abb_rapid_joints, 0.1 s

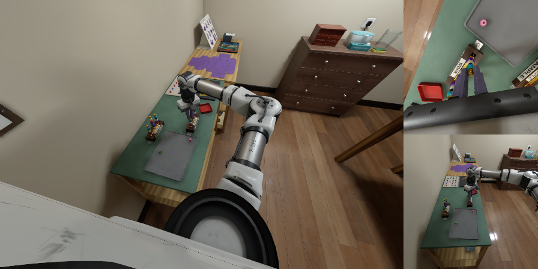R joints 19 92 -95 86 -87 85 -161, 769 228 114, 0 0 -100, -74 68 0, 13. Torso joints 636. Base. Camera 243 19 661, 60 16 -79, 25 -97 0
MoveAbsJ [19.3,92.4,-95.4,85.5,-87.1,84.9,-161.5], vmax, fine, tool0;
g_MoveTo 12.6;
Set_torso [636.0];
Set_base [0.0,0.0,0.0];

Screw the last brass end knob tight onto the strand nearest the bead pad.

MoveAbsJ [19.2,92.6,-95.7,85.5,-86.8,84.6,-143.2], vmax, fine, tool0;
g_MoveTo 9.6;
Set_base [-0.1,0.1,0.0];
